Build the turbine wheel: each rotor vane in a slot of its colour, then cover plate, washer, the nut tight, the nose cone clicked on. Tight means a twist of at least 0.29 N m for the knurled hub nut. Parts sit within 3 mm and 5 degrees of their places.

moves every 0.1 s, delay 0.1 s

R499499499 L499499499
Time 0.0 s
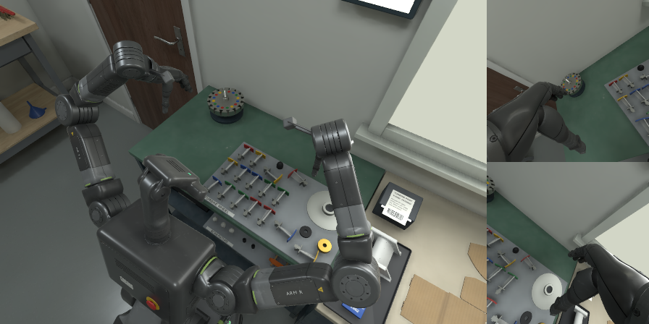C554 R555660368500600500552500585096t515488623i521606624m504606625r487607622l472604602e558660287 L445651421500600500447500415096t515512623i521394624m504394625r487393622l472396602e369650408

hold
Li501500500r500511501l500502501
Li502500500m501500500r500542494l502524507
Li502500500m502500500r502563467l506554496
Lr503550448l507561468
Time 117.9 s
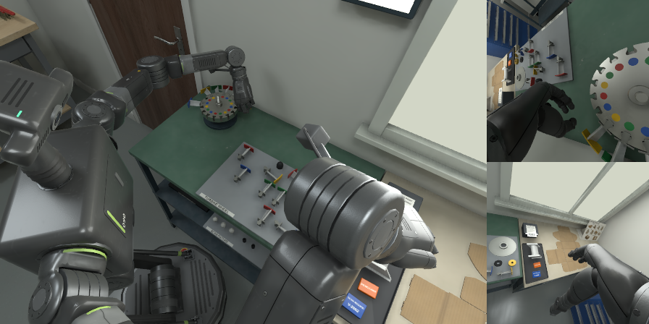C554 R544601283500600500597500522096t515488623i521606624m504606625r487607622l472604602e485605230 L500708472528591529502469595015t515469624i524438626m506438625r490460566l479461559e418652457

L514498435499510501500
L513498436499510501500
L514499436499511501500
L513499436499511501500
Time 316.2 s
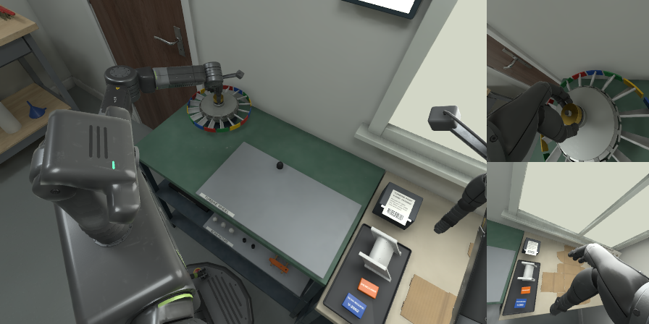C554 R587601298500600500587500550096t515488623i521606624m504606625r487607622l472604602e546605230 L470705486499600500506500400038t515479624i524426625m506426625r490460558l479460553e400642428

L500499498500544500500t501484497i499509498m500509498r500499499l500499499
L500499498499540499500t501485497m500508498
L500499498499536499500r499499499l500499499
L500499498500534500500i499508499r499499499
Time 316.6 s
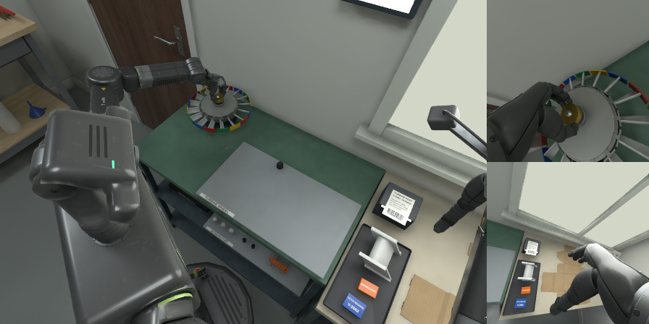C554 R587601298500600500587500550096t515488623i521606624m504606625r487607622l472604602e546605230 L469705486499600500444500417038t515479624i524426625m506426625r490459557l478459552e390640425

L500499498500534500500t502486498e504499502
L500499498499534500500
L500499498499535500500
L500499498500536500500t501486497r500499499
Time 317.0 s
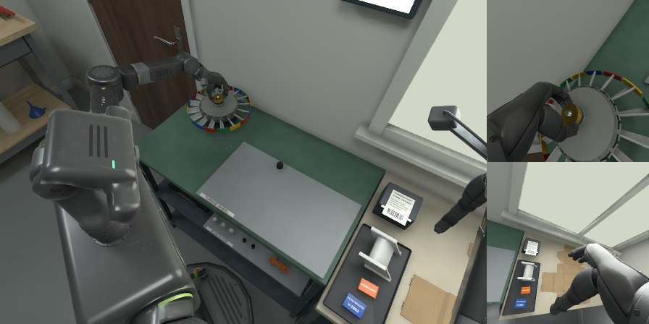C554 R587601298500600500587500550096t515488623i521606624m504606625r487607622l472604602e546605230 L469705486500600500411500454039t515479624i523425625m506426625r490458556l478458551e392640425

L500499498500539500500t501487497m500507498
L500499498500541500500t501488498i500507499
L500499498500535499500t501489498m500506499
L499499498500524500500
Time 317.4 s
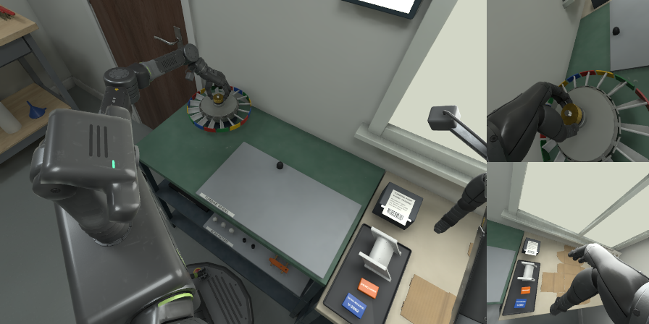C554 R587601298500600500587500550096t515488623i521606624m504606625r487607622l472604602e546605230 L469705486500600500400500508039t515480624i524426626m506426625r490457556l478458551e404644428

L499499498500513500500
hold
hold
L499498498500500500500i499505499
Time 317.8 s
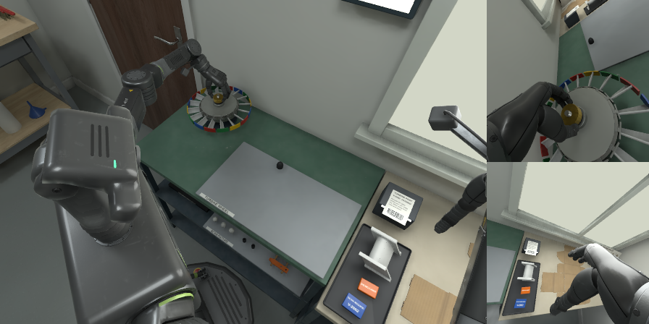C554 R587602298500600500587500550096t515488623i521606624m504606625r487607622l472604602e546605230 L470705486501600499405501530039t515480624i524426626m506427625r490457556l478458551e414646429

hold
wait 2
Lt502489498m500505498
L500499498501500501500t501495499i500503499m500502499
Lt500501500i500499500m500500501
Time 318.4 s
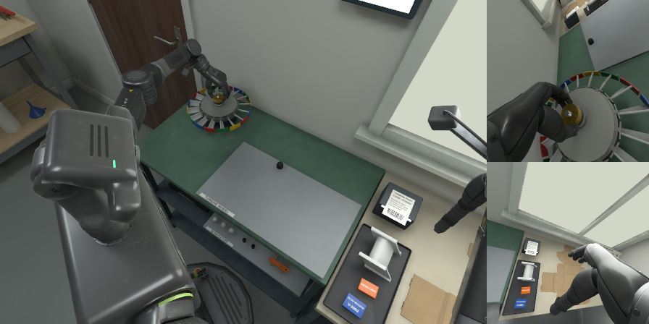C554 R587601298500600500587500550096t515488623i521606624m504606625r487607622l472604602e546605230 L470705486501600499405502531039t515480624i523426625m506427626r490457556l478458551e415646429

L499499498501494501500m500499500
L499499499501485501500t500501500i500498500m500498500
L499498499500472501500t501501500i500497500m500497500
L499498499500461500500t501503500i500496500m500496500
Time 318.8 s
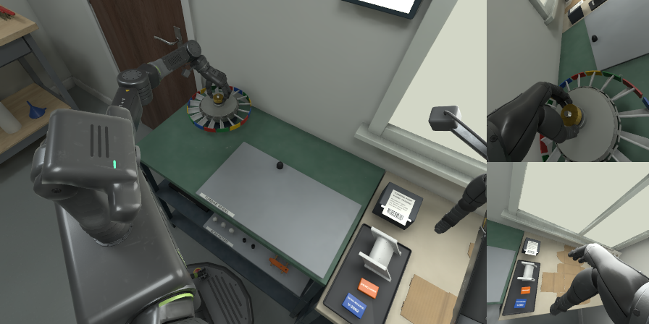C554 R587602298500600500587500550096t515488623i521606624m504606625r487607622l472604602e546605230 L470705486500600500402500521043t514483624i523425625m506425626r490457556l478458551e409645429

L499498498501459499500t501504500i500496500m500495500r500501502l500500502
L499498498501462499500r500502506l501502505
L501498498500465499500r500501505l500502503
L501498499500465500500r500501503l501502505
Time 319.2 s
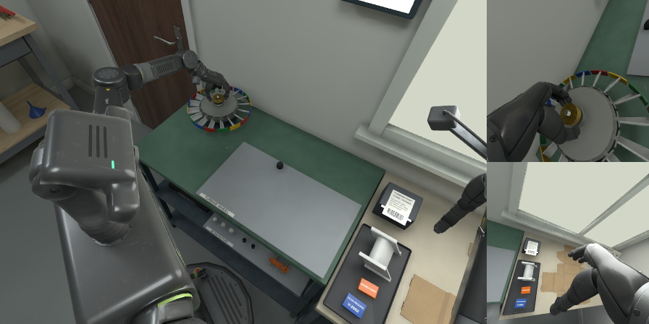C554 R587601298500600500587500550096t515488623i521606624m504606625r487607622l472604602e546605230 L469705486499600500406499466051t515486624i523420625m506420626r490458558l478459553e393642426

L501499499500466500500r500502504l500501504
L501498499501466500500l501501504
L500498499500464500500
L501498499501460500500r500500502
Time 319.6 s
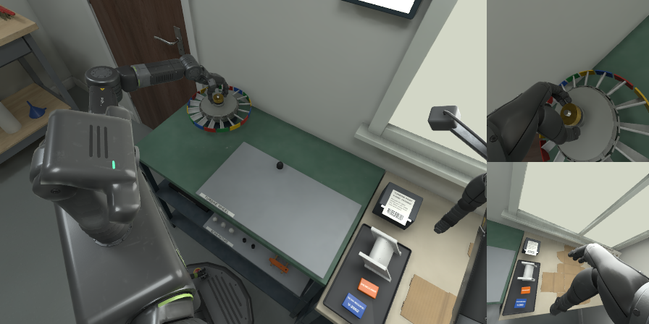C554 R587601298500600500587500550096t515488623i521606624m504606625r487607622l472604602e546605230 L469705486499600500433499426052t515487624i523420625m506419626r490461564l478461559e390640425

L501498499501457500500r500499501e518501506
L501499500501453500500r500499501
L501498500500449500500
L501499499500448500500
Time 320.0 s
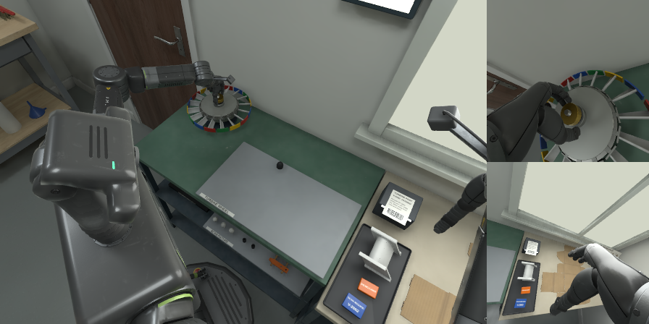C554 R587601298500600500587500550096t515488623i521606624m504606625r487607622l472604602e546605230 L470705486500600500489500401052t515487624i523420625m506419626r490460565l479461559e397641427

L500498499500448501500
L500498499500447501500e553506503
L500499499499447501500
L500499499499448501500
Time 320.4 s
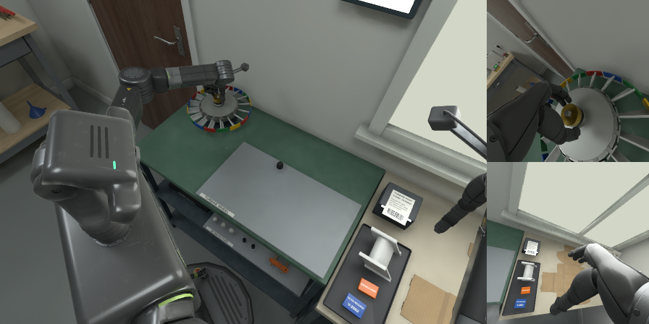C554 R587601298500600500587500550096t515488623i521606624m504606625r487607622l472604602e546605230 L470705486501600500560500420052t515487624i523420625m506419626r490460566l479461559e415644429

L499499498499454501500t500496500i500504500m500504500
L499499497500467500500t500495500i500505500m500506500
L499499497500480500500t500495500i500505500
Lt500496500i500505500m501505500
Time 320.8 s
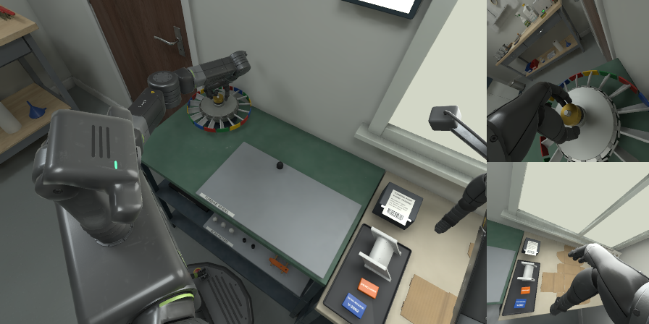C554 R587602298500600500587500550096t515488623i521606624m504606625r487607622l472604602e546605230 L470705486500600500596500473046t515484624i523423625m506423626r490460566l479461559e436647427

Lt500496500i500499500
L500498499t499500500i500501500m500502499
L500498499500502500500t500493499i500504499m500504498r500500499l500499499
L500499499500507500500t501485497i499508499m499508497r500500497l500500497
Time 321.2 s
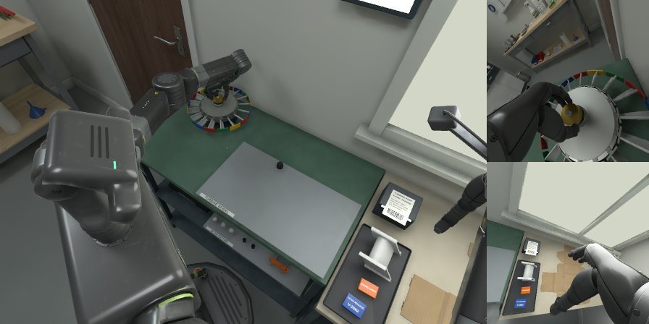C554 R587601298500600500587500550096t515488623i521606624m504606625r487607622l472604602e546605230 L470705486500600500598500480042t515482625i524424625m507425626r490460566l479461559e439647426

L500499499500517500500t501482496i499510498m500510497l501500497
L500498499500532500500r500500497l501499497e463493508
L500498499500544500500i499511498m500511497r500500497l501499497
L499498499500550499500
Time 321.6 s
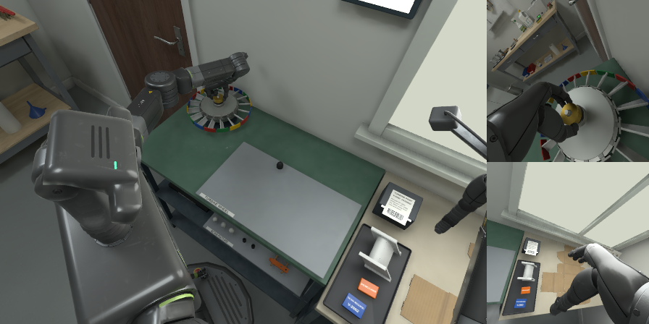C554 R587602298500600500587500550096t515488623i521606624m504606625r487607622l472604602e546605230 L470705486499600500590500456038t515479624i524425625m506426625r490460562l479461556e430646428

L499498499500552499500t502484497i499510499m500510498r500500497l500500498
L500498499500552500500t501488498i500507499m500507498l500500498
L500498498500552500500t501489498i500506499m500506499r500499497l500500498
L500499498500552499500t501489498i500505499l500499498
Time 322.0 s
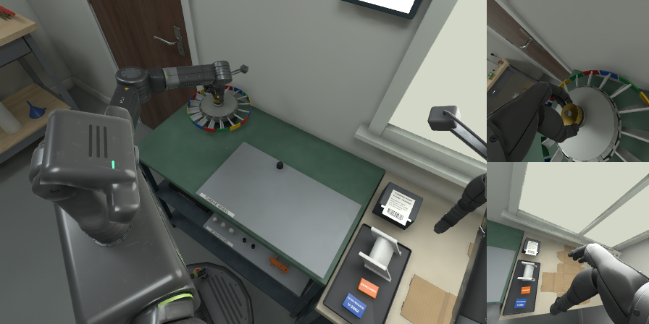C554 R587601298500600500587500550096t515488623i521606624m504606625r487607622l472604602e546605230 L470705486499600500536500407038t515480624i523426625m506427625r490460559l479460553e408643429

L500499498500551499500
L500499498500546499500r500499499
L501499498500542499500i499506499l500499499
L501499498499539500500t500488498i499507499m500507498r499499499
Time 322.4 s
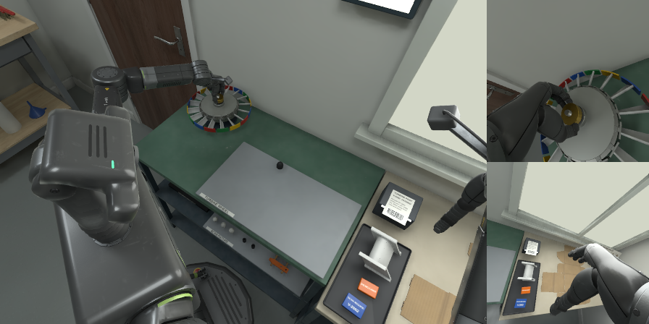C554 R587601298500600500587500550096t515488623i521606624m504606625r487607622l472604602e546605230 L469705486499600500464500407039t516480624i524425625m506426626r490459557l478459551e393641426

L500499498499536500500t500486498i499508499m500508498r499498499
L500499498500534499500
L500499498500534499500
L500499498500534500500t501487498e511500504
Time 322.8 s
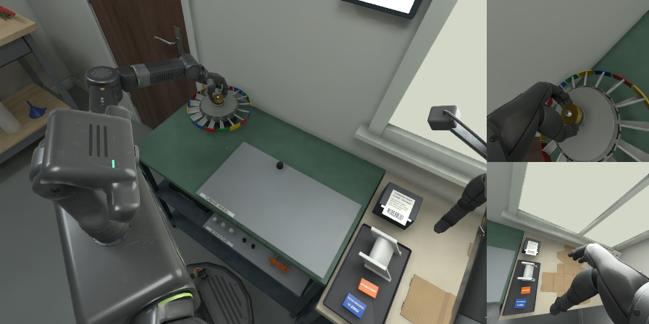C554 R587601298500600500587500550096t515488623i521606624m504606625r487607622l472604602e546605230 L469705486500600500422500438039t515480624i523426625m506426626r490457556l478458551e390640425

L500499498500535500500t501490498i500506499m501506498
L500499498500538500500
L500499498500541500500t501492498i500505499m500505498
L500499498500539500500t501493499i500504499m500504499
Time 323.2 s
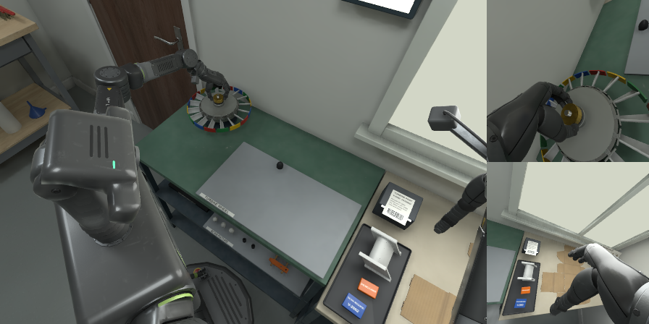C554 R587601298500600500587500550096t515488623i521606624m504606625r487607622l472604602e546605230 L469705486500600500401500484039t515480624i524426625m506426625r490457556l478458551e397642427

L500498498500530500500t501490498i499505499m500505499
L499498498500519500500t502485497i499507499m500507498
L499498498500509500500t502482497i499508499m500508498
hold
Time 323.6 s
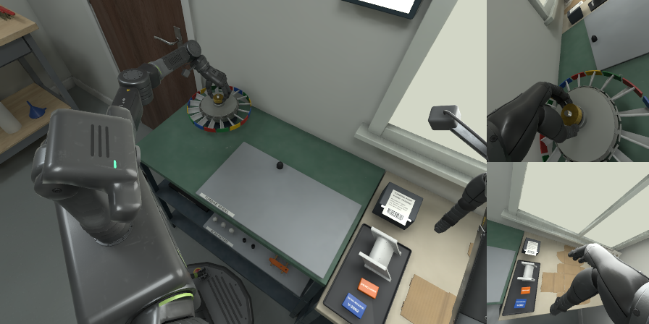C554 R587602299500600500587500550096t515488623i521606624m504606625r487607622l472604602e546605230 L470705486500600500404501528039t515481624i523426625m506427625r490457556l478458551e413646429

Lt502483497
Lt502485497
L500498498500500500500i500507499m500507498
Lt501486497
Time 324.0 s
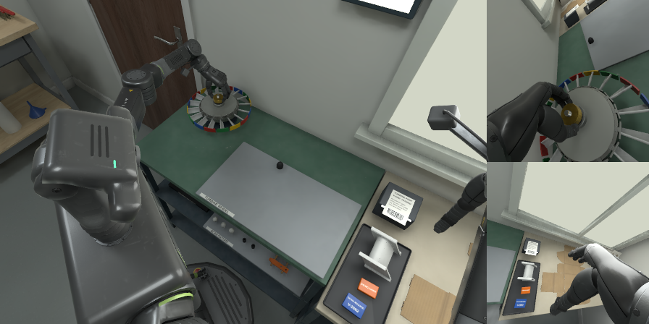C554 R587601299500600500587500550096t515488623i521606624m504606625r487607622l472604602e546605230 L470705486501600500405501530038t515480624i523426625m506427625r490457556l478458551e414646429

hold
hold
Lt501489498i499505499m500505499
L499498498501500501500t500496500i500502500m500502500
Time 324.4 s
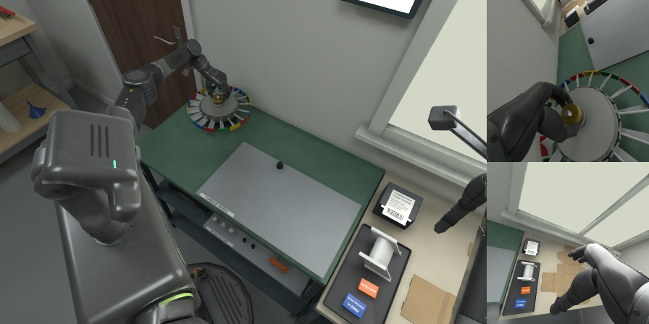C554 R587601298500600500587500550096t515488623i521606624m504606625r487607622l472604602e546605230 L470705486501600499405501530039t515480624i524426625m506427625r490457556l478458551e415646429

L499498498501494501500t500501500i500499500m500499500
L499499498501485501500t500501500i500498500m500499500
L499499499500472500500t501501500i500497500m500498500
L499498499500461500500t501501500i500497500m500497500
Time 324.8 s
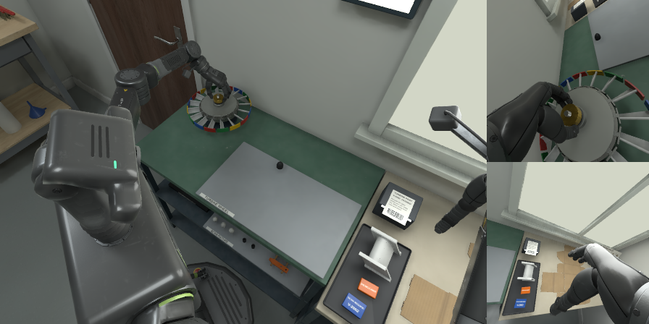C554 R587602298500600500587500550096t515488623i521606624m504606625r487607622l472604602e546605230 L470705486499600500401499516043t514483624i524425626m506425626r490457556l478458551e409645429

L499498498501459500500t501504500i500495500m500494500r500501501l500501501
L499498498501462500500r500501502
L501498498501465499500t500503500r500502506l501502505
L501498499500466499500m501499500r500501504l501501504
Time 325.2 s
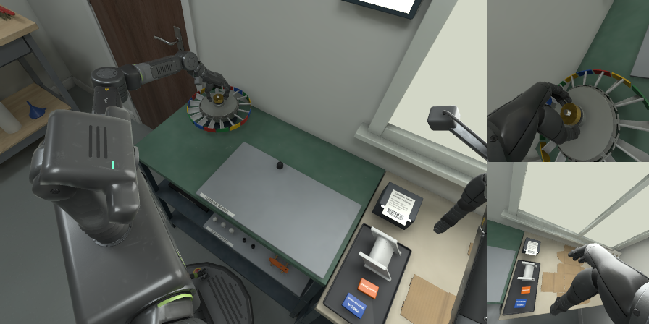C554 R587601298500600500587500550096t515488623i521606624m504606625r487607622l472604602e546605230 L469705486499600500408499461051t515486624i524420626m506420626r490458557l478459552e394642426

L501498499500466499500r500501507l501502504
L500498499500466500500l501502503
L501498498500464500500r500501503l501501503
L501498499501460500500r500500502
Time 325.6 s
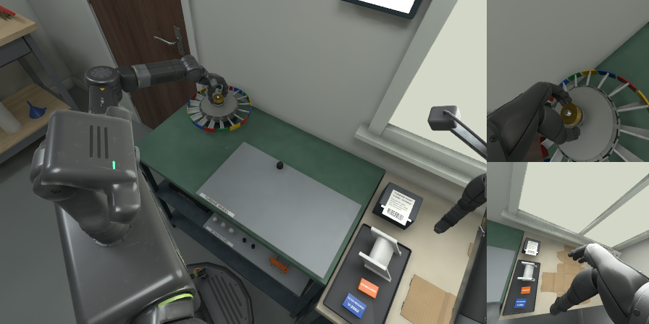C554 R587601298500600500587500550096t515488623i521606624m504606625r487607622l472604602e546605230 L469705486500600499438499422052t515487624i524420626m507419626r490460565l479462557e390640425

L501498500501457500500e518501506
L501499500500453500500l500499501
L501498500500449500500
L500499499500448501500
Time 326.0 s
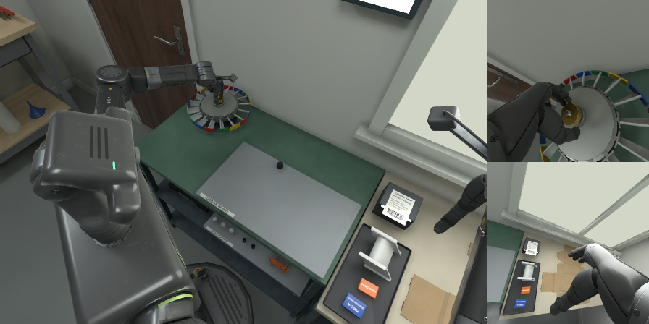C554 R587601298500600500587500550096t515488623i521606624m504606625r487607622l472604602e546605230 L470705486501600500498500400052t515487624i524420626m507419626r490460566l479461559e397641427

L500499499500447501500
L500499499500447501500e553505503
L500499498499448501500
L500498498499449501500
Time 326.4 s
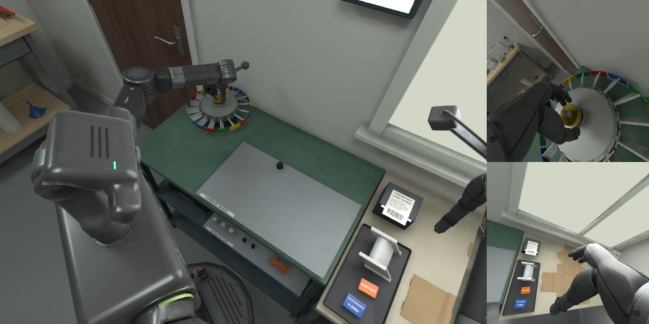C554 R587601298500600500587500550096t515488623i521606624m504606625r487607622l472604602e546605230 L470705486501600501568500427052t515487624i524420626m507419626r490460566l479461559e415644429

L500500498499453501500t500496500i500504500m500505500
L500499497500466501500t500495500i500505500m500506500
L499499497500481501500t500495500i500505500m500506500
Lt500496500i500505500m500501500
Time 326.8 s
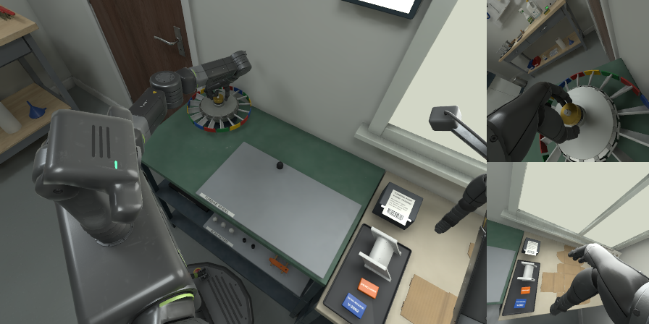C554 R587602298500600500587500550096t515488623i521606624m504606625r487607622l472604602e546605230 L470705486500600500597500476045t515483624i524423626m507423626r490460566l479461559e437647427

Lt500496500i500500499
L500498499500500499500t500499500i500502500m500503499
L500498499500501500500t500492498i499505499m500506498r500500498l500500499
L499498499500507500500t501485497i499509499m499510497r500500497l500500497
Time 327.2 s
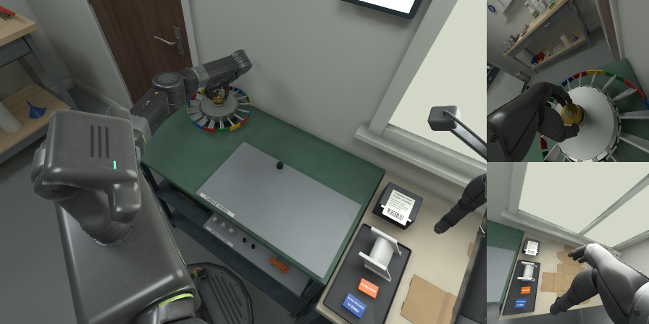C554 R587601298500600500587500550096t515488623i521606624m504606625r487607622l472604602e546605230 L470705486500600500598500479042t515481625i524424625m507424626r490460566l479461559e439647426

L500499499500517500500t501483496i499510498m499510497l501500497
L500498499500532500500t501483496i499511498m500511497r500500497e462493508
L499498499500544500500r500500497l501499498
L499498499500550499500l500500498
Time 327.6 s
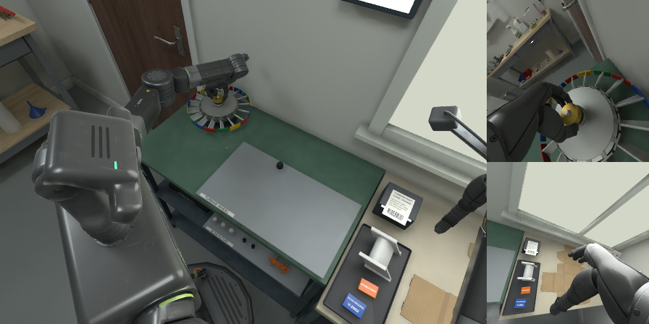C554 R587602298500600500587500550096t515488623i521606624m504606625r487607622l472604602e546605230 L470705486499600500585501448039t515480624i523426625m506426625r490460562l479461556e430646428

L500498499500551499500t501483497m500509498r500500497l500500498
L500498498500552500500t500488498i500507499m500506499l500500498
L500499498500552500500i500506499r500499497l500499498
L500499498500552499500r500499497l500499498
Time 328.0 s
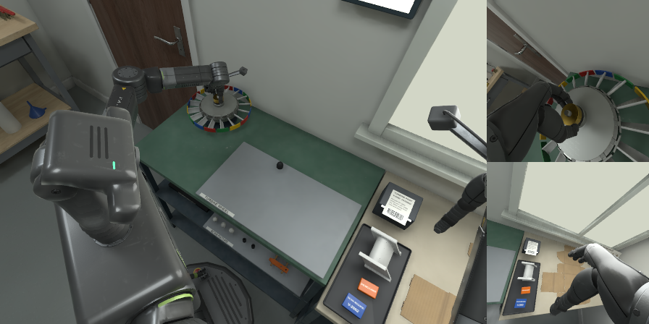C554 R587601298500600500587500550096t515488623i521606624m504606625r487607622l472604602e546605230 L470705486499600500527500404039t515480624i524426625m506426625r490460559l479460553e408643429

L500498498500551499500
L500499498500546500500
L500499498500542500500t501485498i499508499m500508498r500499499l500499499
L500499498499539499500t501485497
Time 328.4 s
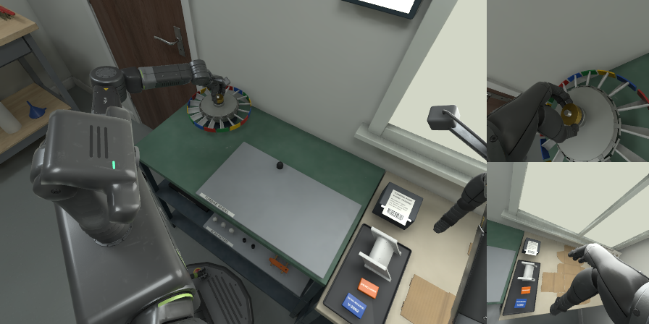C554 R587601299500600500587500550096t515488623i521606624m504606625r487607622l472604602e546605230 L470705486499600500457500410039t515480624i524426625m506426626r490459557l478459552e393641426

L500499498499536499500t501487498r500499499
L500499498500534500500r499499499
L500499498500534500500e507500503
L500499498499534500500t501488498i499507499m500507498
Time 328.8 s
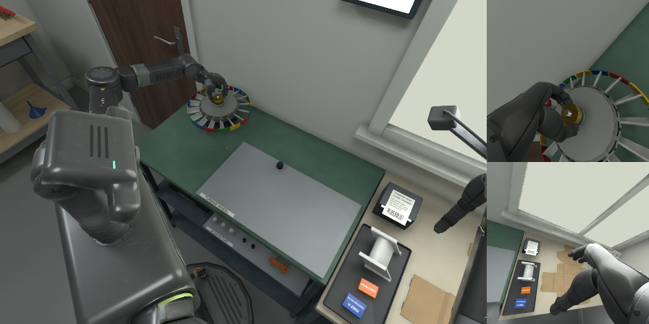C554 R587601298500600500587500550096t515488623i521606624m504606625r487607622l472604602e546605230 L469705486500600500418500443039t515480624i524426626m506426626r490458556l478459551e390641425

L500499498500535500500t500489498r500499500
L500499498500537500500m500506498
L500499498500541500500t498489498
L500499498500540500500
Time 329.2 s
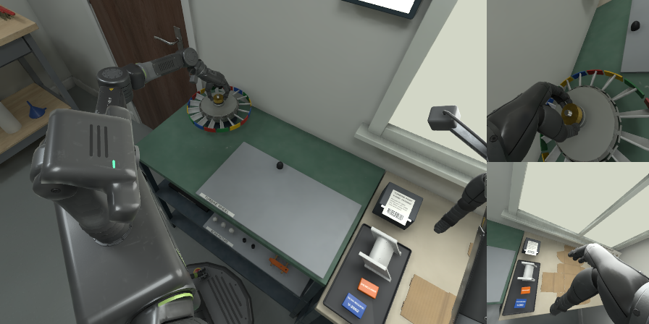C554 R587602298500600500587500550096t515488623i521606624m504606625r487607622l472604602e546605230 L469705486500600500400500491039t517480624i523426626m506427625r490457556l478458551e397642427

L500499497500530500500t497488498
L499498497500520500500
L499498498t495487497m501505499
hold
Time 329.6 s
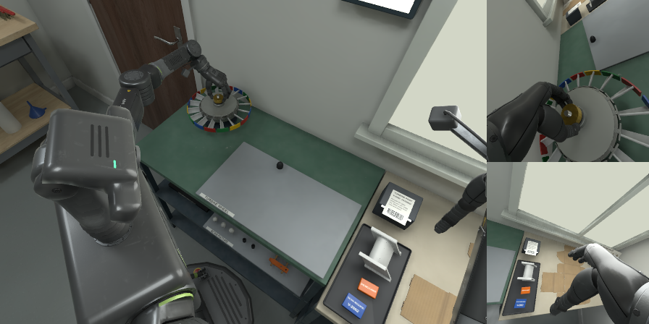C554 R587602298500600500587500550096t515488623i521606624m504606625r487607622l472604602e546605230 L470705486501600500404500529039t518480624i523426626m505427625r490457556l478458551e412646429

hold
L499499498500501500500t495488498
Lt495490498i500506499m501505499
Lt498495499i500503499m500502499
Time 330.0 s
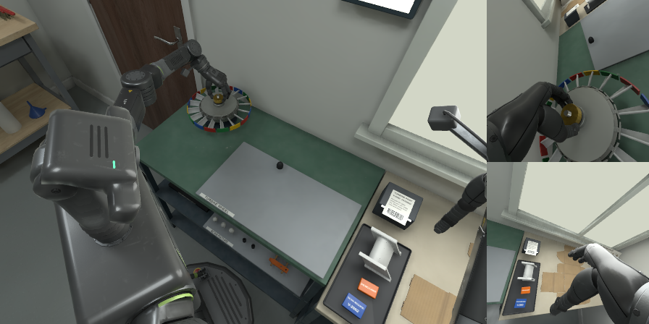C554 R587601298500600500587500550096t515488623i521606624m504606625r487607622l472604602e546605230 L470705486501600500405501530039t516480624i523426626m506427625r490457556l478458551e414646429

Lt501500500i500499500m500499500
L499498499500497500500t501501500
L499498499500490500500t501501500i500498500m500498500e482494499
L499498498501476501500t500502500i500498500m500498500
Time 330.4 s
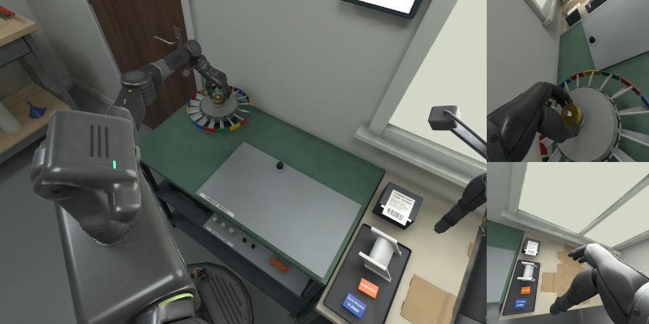C554 R587602298500600500587500550096t515488623i521606624m504606625r487607622l472604602e546605230 L470705486500600500404500526042t517482624i524425626m505425625r490457556l478458551e414646429

L499498498501464500500t500504500i499496500m500496500
L500498498500459499500t499504500i500495500m500496500r500502503l500501504
L500498498500461499500m501497500r500501503l500501503
L501498498500464500500t499501500i500499500r500502506l501502506
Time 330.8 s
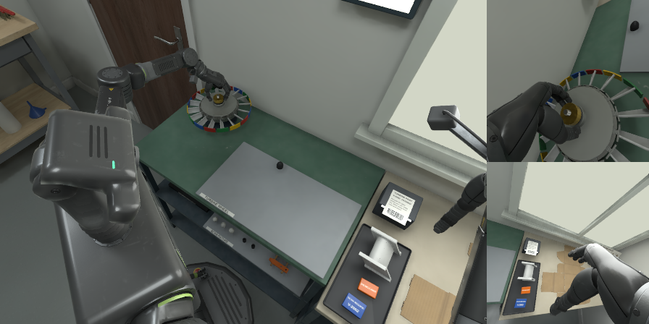C554 R587601298500600500587500550096t515488623i521606624m504606625r487607622l472604602e546605230 L469705486499600500403499477050t517486624i524420626m505421625r490458558l478459553e397642427

L501498498500465500500t499501500l501500503
L501498499501466499500l500500503
L501498499501466499500r500500502l500500502
L500498499500464500500r500500502
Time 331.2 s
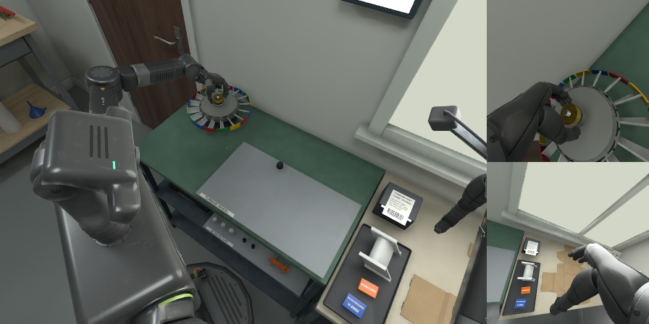C554 R587601298500600500587500550096t515488623i521606624m504606625r487607622l472604602e546605230 L469705486500600500426500432052t516487624i523420626m506420625r490459563l478460557e390640425

L501498499500461500500r500500502
L501498500501458500500r500500502l501500501
L501498500501454500500e524501507
L501498499500450500500
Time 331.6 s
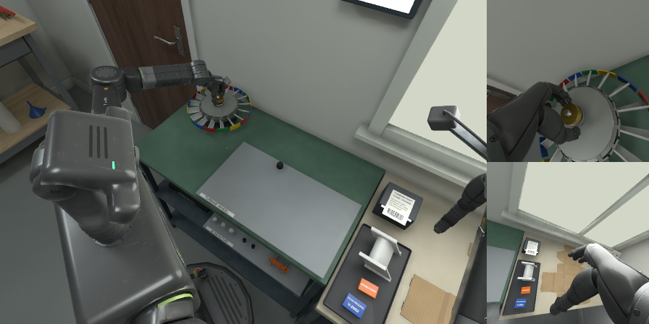C554 R587601298500600500587500550096t515488623i521606624m504606625r487607622l472604602e546605230 L470705486500600500475500403052t516487624i523420626m506420625r490459565l479460559e393641426

L501498500500448500500
L500500499500448501500
L500499499499447501500
L500499499499447501500e555505500
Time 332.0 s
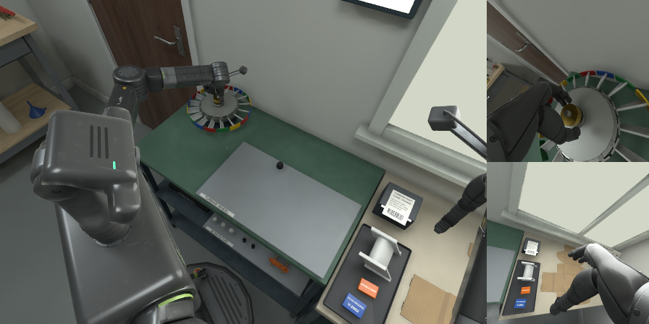C554 R587601298500600500587500550096t515488623i521606624m504606625r487607622l472604602e546605230 L470705486501600501548500412052t516487624i523420626m506420625r490459566l479460559e409642429

L500499498499448501500
L500498498500451501500t499498500i500502500m500502500
L499499497499462501500t499495500i500505500m500505500
L499499497499476500500m500505500
